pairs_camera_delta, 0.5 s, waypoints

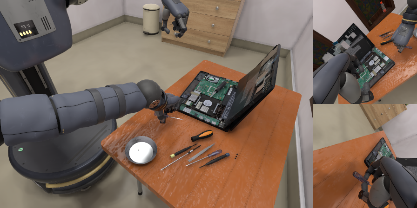R 37 51 631, 21 75 63, 31 -66 68, 1, tips 17 35 106, 19 56 108, 6 45 63, -10 42 56, -22 42 51. L 61 -257 651, -3 74 68, -72 -49 50, 16, tips 17 -25 106, 17 -69 108, 6 -43 74, -10 -40 66, -21 -39 60. Camera 1003, 3 -74 -68

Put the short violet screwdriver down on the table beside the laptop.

R: position x=+6 y=+8 z=+28 rotation rx=-1.4 ry=-15.0 rz=-14.2 grip=-1 thumb thumb_x=+0 thumb_y=+4 thumb_z=-2 index index_x=+1 index_y=-5 index_z=-2 middle middle_x=+0 middle_y=-1 middle_z=+1 ring ring_x=+0 ring_y=+0 ring_z=+0 little little_x=+0 little_y=+0 little_z=+0 | L: position x=+0 y=+0 z=+0 thumb thumb_x=+0 thumb_y=+0 thumb_z=+0 index index_x=+1 index_y=+0 index_z=-1 middle middle_x=+0 middle_y=+0 middle_z=+0 ring ring_x=+0 ring_y=-1 ring_z=-1 little little_x=+0 little_y=+0 little_z=+0
